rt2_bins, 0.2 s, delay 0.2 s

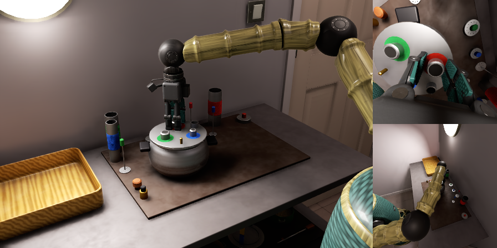R 794 -51 152, -2 0 -100, 58 -81 -1, 47. Base. Camera -68 653 702, 67 -59 -45, -66 -75 -2

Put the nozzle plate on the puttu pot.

0 128 129 132 128 128 128 137 128 128 128
